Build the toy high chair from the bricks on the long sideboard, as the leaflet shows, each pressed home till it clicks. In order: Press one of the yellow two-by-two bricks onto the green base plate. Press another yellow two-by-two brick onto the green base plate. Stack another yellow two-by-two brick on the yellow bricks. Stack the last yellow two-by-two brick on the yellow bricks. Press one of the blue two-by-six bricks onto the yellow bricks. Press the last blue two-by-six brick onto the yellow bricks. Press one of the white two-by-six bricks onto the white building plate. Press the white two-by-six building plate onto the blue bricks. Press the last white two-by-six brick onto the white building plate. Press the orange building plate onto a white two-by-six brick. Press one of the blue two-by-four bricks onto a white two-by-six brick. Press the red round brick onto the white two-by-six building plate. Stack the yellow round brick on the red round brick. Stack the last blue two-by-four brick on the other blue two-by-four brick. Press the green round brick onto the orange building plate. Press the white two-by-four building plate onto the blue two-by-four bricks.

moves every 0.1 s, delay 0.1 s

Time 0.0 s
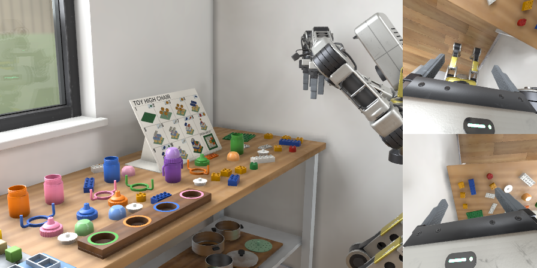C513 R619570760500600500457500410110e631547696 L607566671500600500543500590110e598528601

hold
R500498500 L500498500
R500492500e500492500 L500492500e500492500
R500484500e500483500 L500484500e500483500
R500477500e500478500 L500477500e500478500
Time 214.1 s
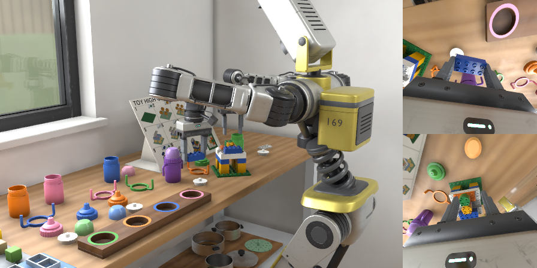C513 R531604686500600500597500523051e595562717 L496610624500600499415499447063e478539556

R528505548500490500504 L534491540500512499500e508493547
R528506549500490500500 L534492540500511500500e511496547
R528507548500490500505 L534492540500511500500
R528507548500490500500 L534493540501512500500
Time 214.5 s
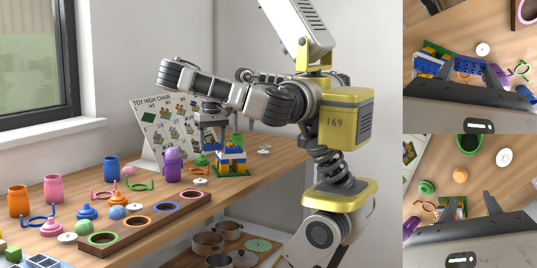C513 R544605707500600500593501537060e614561721 L511606641500600499407500463063e482535578

R528507548500490500505 L533495539501511500500
R528508548501491499500 L529500533500510500500
R528509548501491499505 L523504527500508500500
R527511547500490500500 L513509515
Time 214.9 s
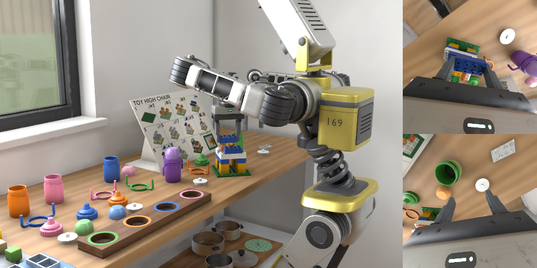C513 R555608726500600499587501549070e628561720 L524604656500600500403500477063e490536596

R526515546500490500503 L504513505501501500500
R524522542501491500500 L500510501
R520528535501493500500
R513527522500495500500
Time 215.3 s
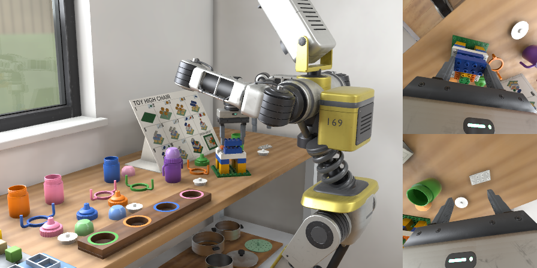C513 R568615748500600500579500561078e634562719 L529609661500600500402500483063e492538601

R506522510e499502500
R501512503
R500504500
hold
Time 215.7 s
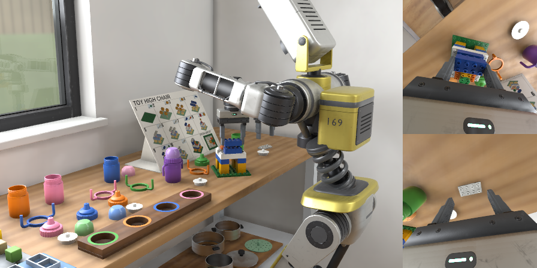C513 R572625754500600499576500565078e634563719 L529609661500600500402500483063e492538601

hold
L501500499
L501501499
L501502500
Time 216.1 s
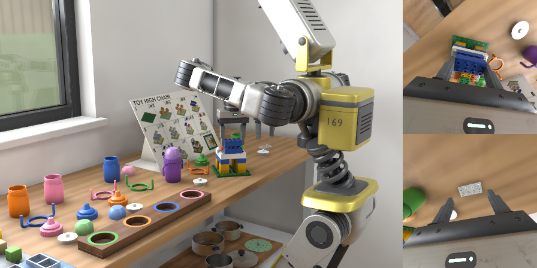C513 R572625754500600500576500565078e634563719 L529609661500600500402500483063e492538601

L500503500
L500503500
L500504500
L500505500
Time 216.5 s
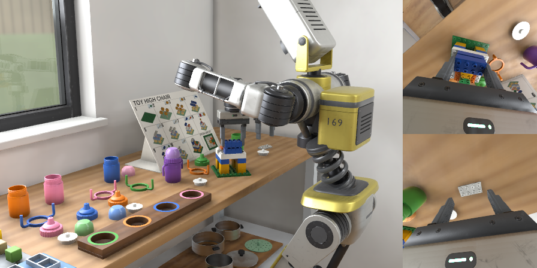C513 R572625754500600500576500565078e634563719 L529610661500600500402500483063e492539601

L500507500
L500511500
L500513500
L500512500
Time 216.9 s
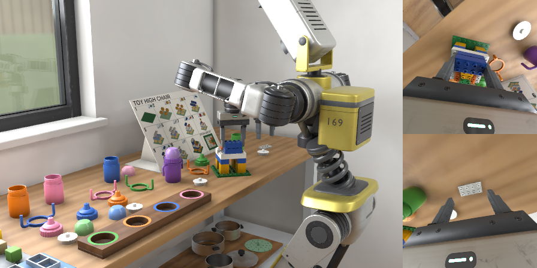C513 R572625754500600500576500565078e634563719 L529611661500600501402500482063e492539601

hold
hold
R500516501
R501530501
R501532501
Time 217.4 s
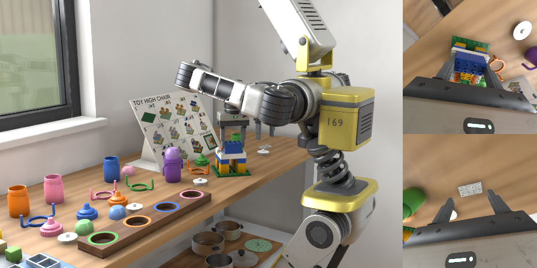C513 R572627754500600500576500565078e634564718 L529611661500600501402500482063e492540602

R500524501
R500513501
hold
hold
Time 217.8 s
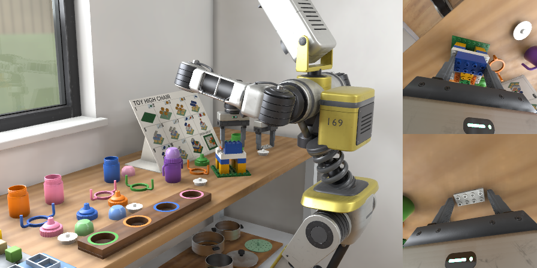C513 R572637754500600500576500565078e632567718 L529611661500600501402500482063e492540601

R500502500500500500460
R500502500500500500460
R500502501500500500460
R500502501500500500490
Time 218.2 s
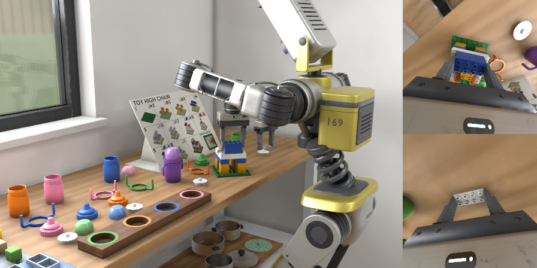C513 R572637754500600500576500565063e633567718 L529611661500600501402500482063e492540602

R500502501500500500490
R500502501500500500490
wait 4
R499488501 L500504500
R499474499 L500499500499500499512
R496463492500501500500 L500498500
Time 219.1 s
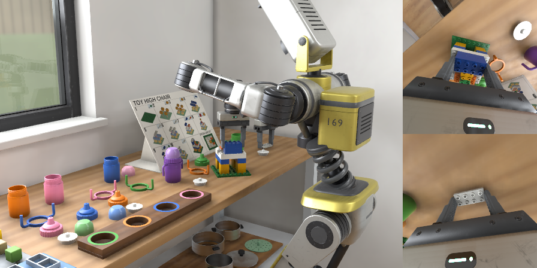C513 R572634754500600500576500565063e633566718 L529611661500600500402500482064e492540601

R492460482500503500500
R486465470499505499500
R482473461499506500500 L500498500
R480481456500507500500 L500488500
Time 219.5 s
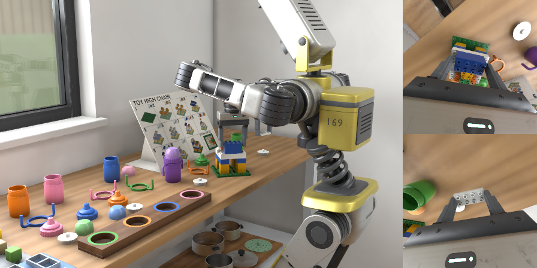C513 R567618744500600500579500561063e635562718 L529611661500600500402500482075e492540601

R479485454500508500500 L500477498
R478488453499508500500e486498503 L496476492
R478489452499508500500e481496504 L491480483
R479490452499508500500e478499503 L484486470e485488468
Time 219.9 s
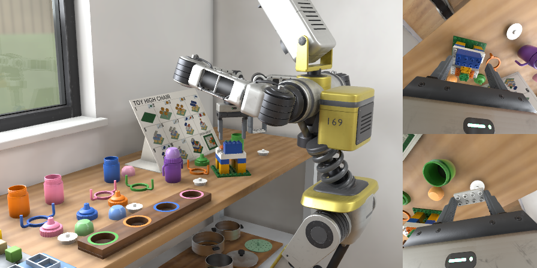C513 R558612724500600500586500551063e631561719 L528602659500600500402500483075e492536599

R479490452500508500500 L479490459
R478490452500508500500 L477494454
R478491452499508500500 L476498452
R478490453499508500500 L475499453
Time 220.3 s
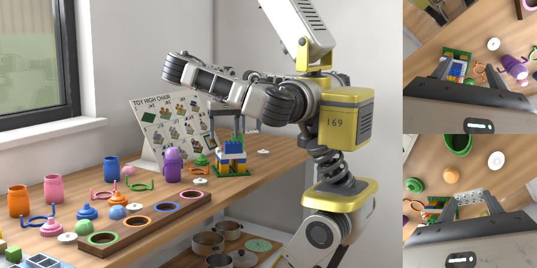C513 R549607703500600501591500541063e620561721 L519598641500600500402500482075e484532582

R478490453500508500500 L476500453
R478490453500508500500 L476501453
R479491452499508500500 L476500452e499505443
R479492452500508500500 L476500452
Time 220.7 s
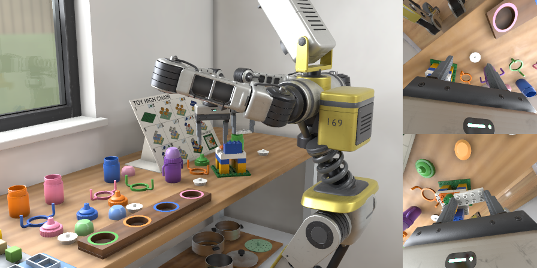C513 R539603683500600500596500530063e602562719 L508598621500600500402500482075e479534558

R479494454500508500500e458488486 L476500453
R481498460500507500500e463482485 L475500453
R485503468499505500500 L476500453
R492509481499503500500 L477500454
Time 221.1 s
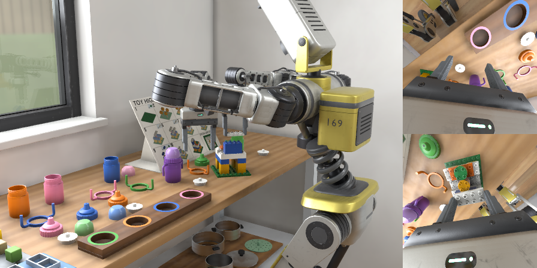C513 R530601664500600501598500519063e584557713 L498598600500600500402501483075e482539532

R497513494 L479500458e523514454
R500510500 L484500468e519511468
L488500479
L493501489
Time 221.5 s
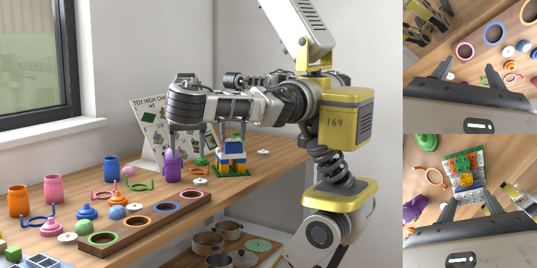C513 R529605661500600500598500517063e580558711 L490598584500600500402501483075e491546513

hold
hold
hold
hold
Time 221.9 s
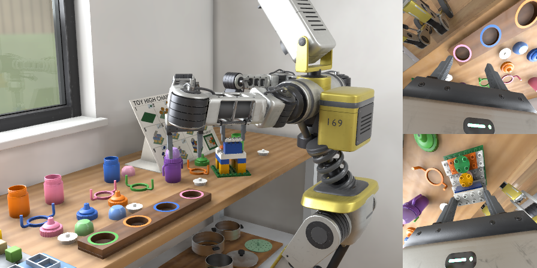C513 R529605661500600500598500517063e580558711 L488598582500600500402500483075e493548510

R499501500
R499502501
R500503500
R500503500
R500505500
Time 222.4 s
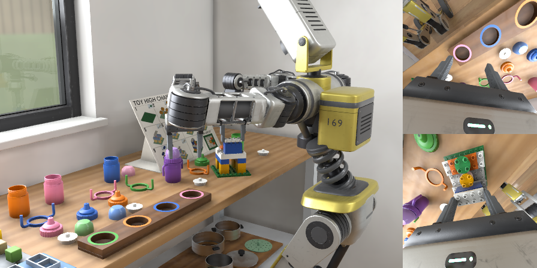C513 R529605661500600500598500517063e580559711 L488598582500600500402500483075e493548511

R500507500
R500510500
R500513500
hold
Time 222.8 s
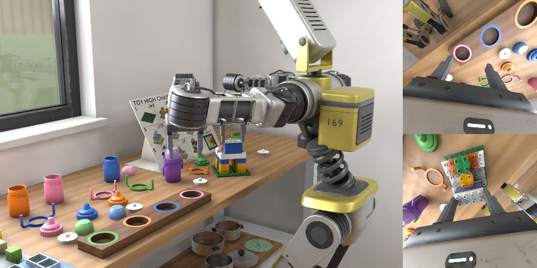C513 R529606661500600500598500517063e580559711 L489598582500600500402500483075e493548511

hold
R500504500
R500499500500500500512
R500498500
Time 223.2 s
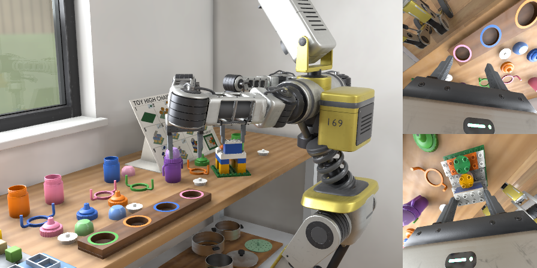C513 R529607661500600500598500517065e580559711 L489598582500600500402500483075e493548511

hold
hold
R500498500
R501489501
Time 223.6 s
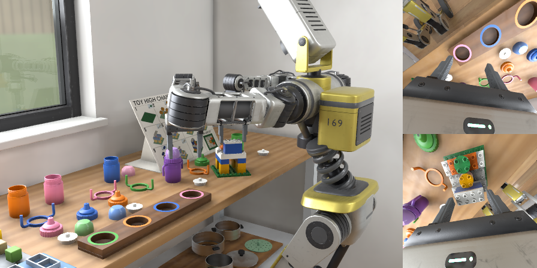C513 R529606661500600500598500517075e580559711 L488598582500600500402500482075e493548511

R504478504
R515474513
R527475522
R534478527
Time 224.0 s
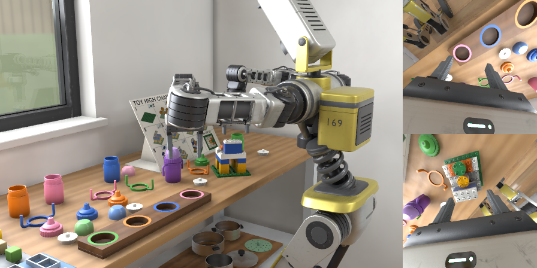C513 R533597665500600500598500517075e583555713 L488598582500600500402500483075e493548511

R535483528e544489515
R529489523500500499500e539487511
R520493516e528489506
R510497508
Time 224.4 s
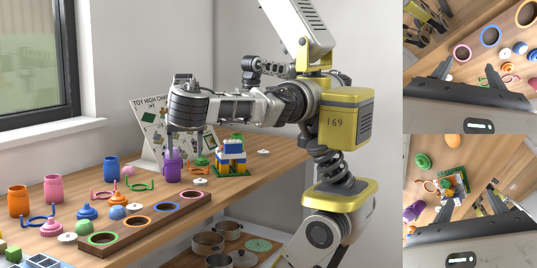C513 R547590676500600500598500517075e601551719 L488598582500600500402500483075e493547511

L500500500
hold
hold
hold
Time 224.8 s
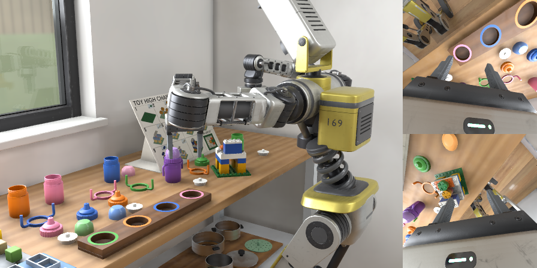C513 R548590677500600500598500517075e605549720 L488598582500600500402500482075e493548511

hold
hold
hold
hold
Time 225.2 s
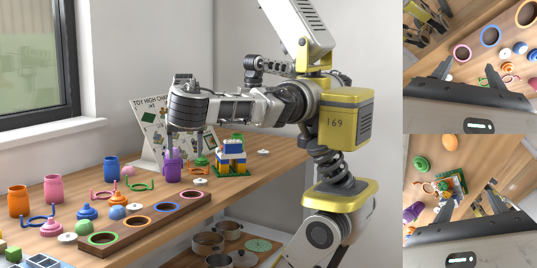C513 R548590677500600500598500517075e605549720 L488598582500600500402500483075e493548511

hold
hold
hold
hold
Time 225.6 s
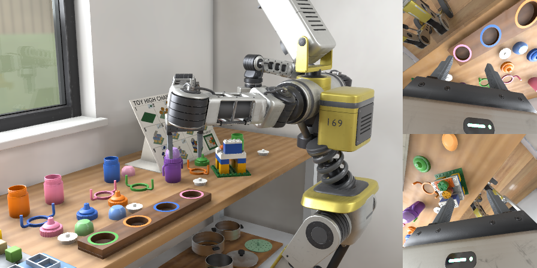C513 R548590677500600500598500517075e605549720 L488598582500600500402500483075e493548511

done
